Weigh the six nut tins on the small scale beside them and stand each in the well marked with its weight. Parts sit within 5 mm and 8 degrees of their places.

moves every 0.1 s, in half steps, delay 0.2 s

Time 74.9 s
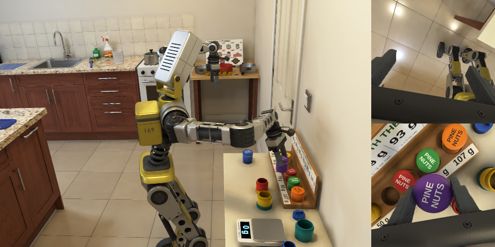C523 R602691572529594482451499413052e549630523 L534644714500600500514500401110e465599732

R543528589501488498500
R536550574
R527572553500498500500
R517578531
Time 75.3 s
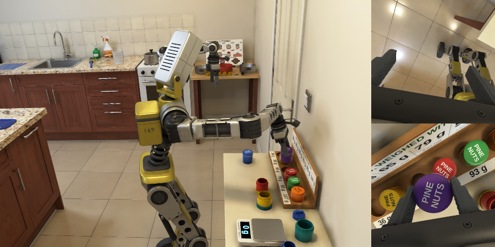C523 R612695593531594487463499407052e557634542 L534644714500600500514500401110e465599732

R508566513
R502542501
R498518499
hold
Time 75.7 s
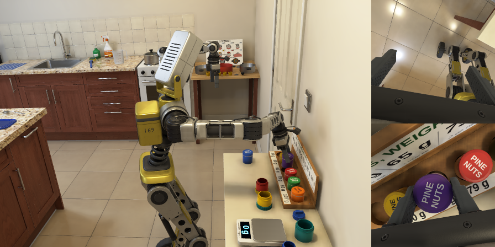C523 R615710599531594487463499407052e558641548 L534644714500600500514500401110e465599732

hold
hold
hold
R500500497
hold
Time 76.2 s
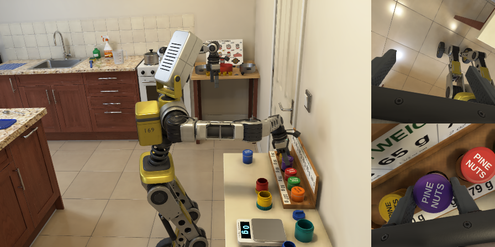C523 R615711599531594487463499407052e558642548 L534644714500600500514500401110e465599732

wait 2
R502502501
R504504501
R503506502
R502508501
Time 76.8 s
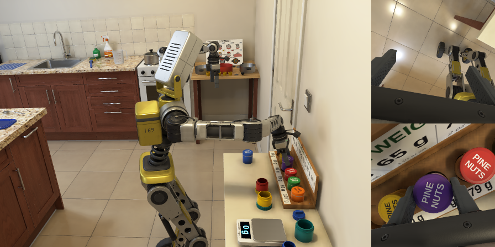C523 R615712599531594487463499407052e558642548 L534644714500600500514500401110e465600732

R500514500
R500518500
R500518500
R500516500
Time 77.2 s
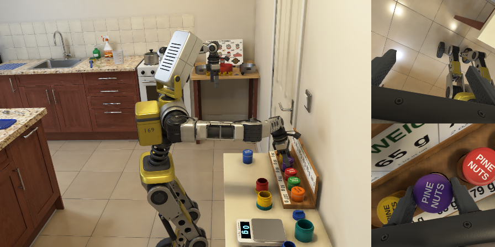C523 R615714599531594487463499407052e559644549 L534644714500600500514500401110e465599732

R500514500
R500510500
hold
hold
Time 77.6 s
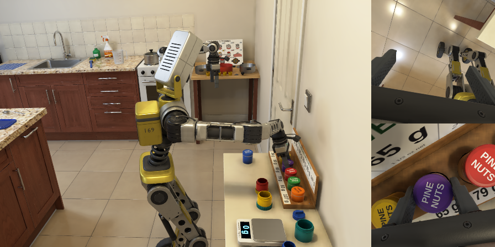C523 R615718599531594487463499407052e559645549 L534644714500600500514500401110e465599732

R500502500500500500510
R500496500500500500508
R500480500
R498462499
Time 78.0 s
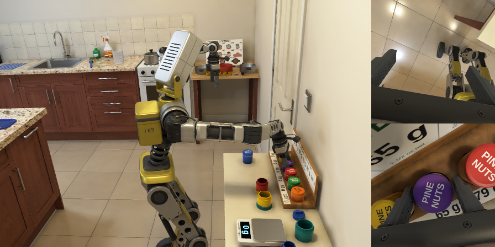C523 R615718599532594487463500407060e559645549 L534644714500600500514500401110e465600732

R492454504500502500500
R483452515500504500504
R462466530500508500500
R443482543500512500503
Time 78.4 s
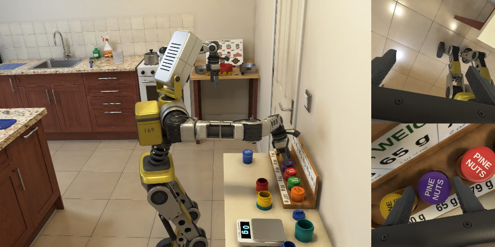C523 R613708600532594487462500408064e558640548 L534644714500600500514500401110e465599732

R428494555500516500500e503486531
R421500562500520500503
R418502562500524500500
R418502562500524500504
